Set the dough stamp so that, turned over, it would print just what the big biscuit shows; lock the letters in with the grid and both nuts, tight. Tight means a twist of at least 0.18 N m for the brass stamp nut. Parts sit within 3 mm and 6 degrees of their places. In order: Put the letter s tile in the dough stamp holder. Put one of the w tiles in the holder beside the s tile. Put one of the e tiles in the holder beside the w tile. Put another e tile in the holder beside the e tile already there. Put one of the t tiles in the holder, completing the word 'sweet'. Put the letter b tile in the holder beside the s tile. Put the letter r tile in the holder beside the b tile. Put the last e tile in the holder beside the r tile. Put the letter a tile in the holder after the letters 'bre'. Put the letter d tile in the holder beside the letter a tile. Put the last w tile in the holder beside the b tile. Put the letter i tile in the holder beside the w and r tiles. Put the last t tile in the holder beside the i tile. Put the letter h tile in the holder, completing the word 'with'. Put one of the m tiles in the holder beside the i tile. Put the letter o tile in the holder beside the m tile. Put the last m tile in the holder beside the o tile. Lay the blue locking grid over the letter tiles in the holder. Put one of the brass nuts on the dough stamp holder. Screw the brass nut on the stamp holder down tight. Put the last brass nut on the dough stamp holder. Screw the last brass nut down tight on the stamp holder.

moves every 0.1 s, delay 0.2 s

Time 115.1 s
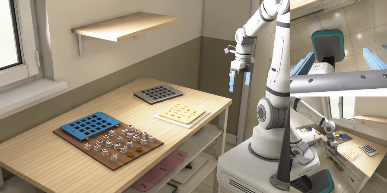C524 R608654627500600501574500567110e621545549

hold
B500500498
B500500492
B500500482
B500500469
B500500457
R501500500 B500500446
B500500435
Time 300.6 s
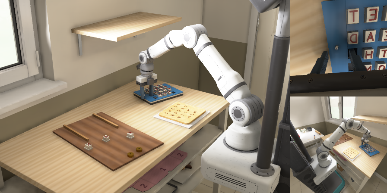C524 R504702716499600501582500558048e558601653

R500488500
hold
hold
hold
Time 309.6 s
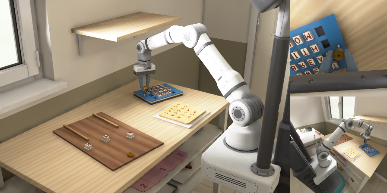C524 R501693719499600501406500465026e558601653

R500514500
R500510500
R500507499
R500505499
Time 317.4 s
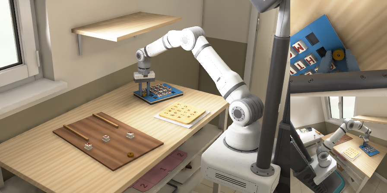C524 R501701719500600501402500483026e556604654

R500499500500505501500
R500499500500513501500
R500499500500526500500
R500499500500538500500
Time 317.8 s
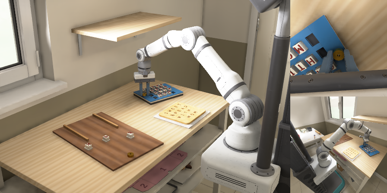C524 R501701719499600501400499490024e556604654

R500499501501548500500
R500499501501555499500
R500499501501558499500
R500499501501559500500
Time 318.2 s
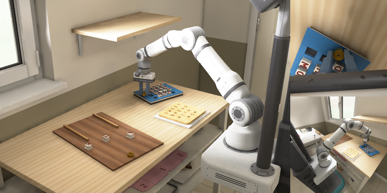C524 R501701719500600501414500551024e556605654

R501499500501560500500
R501499500501560500500
R501499500501560500500
R501499500501560499500
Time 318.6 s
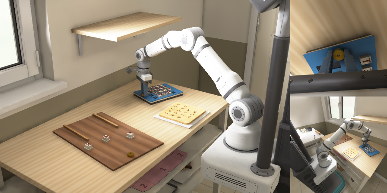C524 R501701719501600500480500598024e556605655

R501499500501560499500
R501499500501559499500
R501499500501559499500
R501500500501560499500
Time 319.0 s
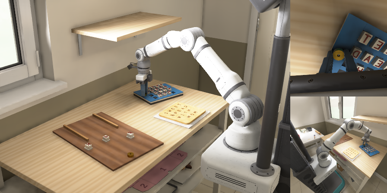C524 R501701719501600499559500580024e556606655

R501500499501560499500
R501500499501560499500
R501500499501560499500
R500500499500560499500
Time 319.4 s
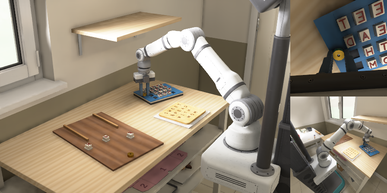C524 R501701719500600499600500510024e556606655

R500500499500555499500
R500500499500546499500
R500500499500533500500
R500500499500521500500
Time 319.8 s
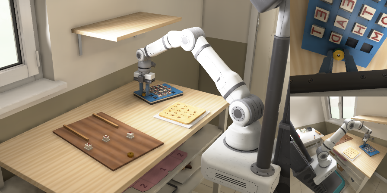C524 R501702719499600499579500438024e556605655

R500500499500511500500
hold
hold
R500500499500500500510
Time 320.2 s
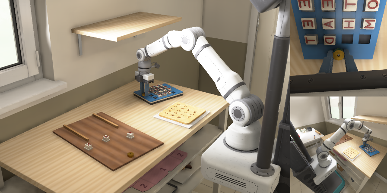C524 R501702719499600499565500424024e556605655

R500500499500500500508
hold
R500499500
R500498500500498500500
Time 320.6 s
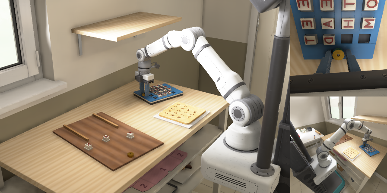C524 R501702719499600499564500423032e556605655

R500494500500490500500
R500491500500480500500
R501492500499469500500
R501497500499461500500
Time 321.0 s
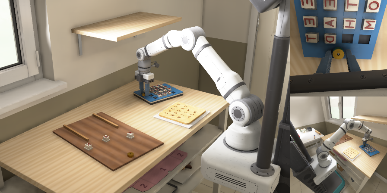C524 R501700719499600499574500433032e557604655

R500500501500452500500
R500500500500446500500
R500499500499442500500
R500500500499441500500
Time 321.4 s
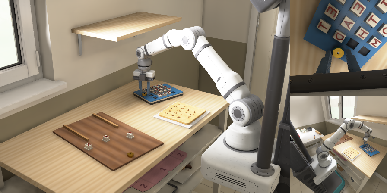C524 R501699719500600499600500491032e556605655

R500500500499440500500
R500500499500440500500
R500500500500440501500
R500500500499440500500
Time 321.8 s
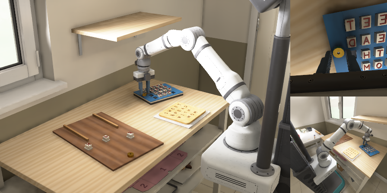C524 R501699719501600499574499568032e556605654

R501499501499441500500
R500499500500441500500
R500499500500440501500
R500500500500440500500
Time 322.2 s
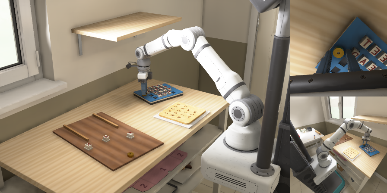C524 R501699719501600500500500600032e556604654

R500500500499440500500
R500500500499441500500
R500499500499441500500
R500500500500442501500
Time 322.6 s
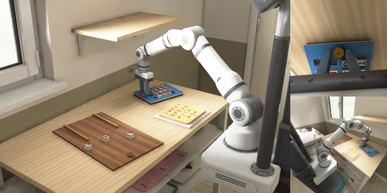C524 R501699719501600501425500566032e556604654

R500500500500450501500
R500500500500461500500
R500504500500471500500
R500508500500479500500
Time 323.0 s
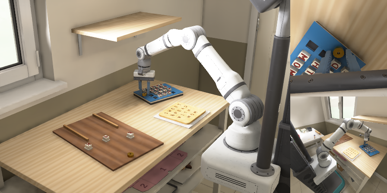C524 R501699719500600501400500502032e557604654

R501507500500488500500
hold
hold
hold
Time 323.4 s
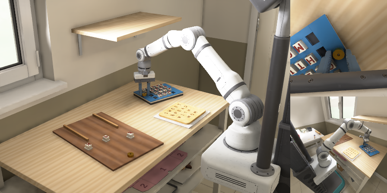C524 R501701719499600501402500482032e556604654

R500500500500500500468
hold
hold
hold
R500499500500505500500
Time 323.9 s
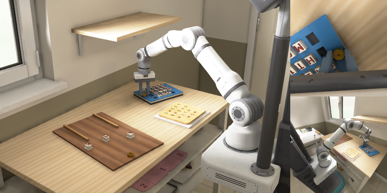C524 R501701719499600501402500482026e556604654

R500499500500514500500
R500499500500526500500
R500499500500538500500
R500500500500548500500
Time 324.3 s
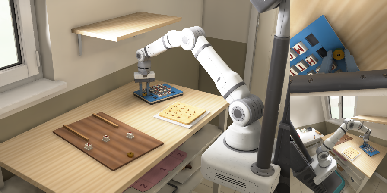C524 R501701719500600501400500495026e556605654

R500500500501555500500
R500500500501558500500
R500500499501559500500
R500500499500560500500
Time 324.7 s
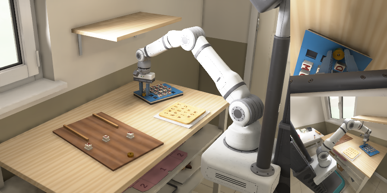C524 R501701719500600501420499559026e556605654

R500500499500560500500
R500500499501560500500
R500500499501560500500
R500500499501560500500
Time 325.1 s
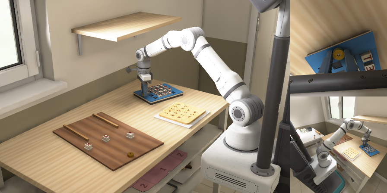C524 R501701719501600500490500600026e556605655

R500500500500560500500
R500500500500559499500
R500500500501559499500
R500500500501560500500
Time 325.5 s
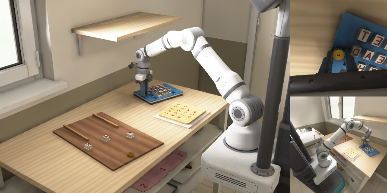C524 R501701719501600499568500574026e556606655

R500500500501560500500
R500500500501560499500
R500500500501560499500
R500500500500550499500
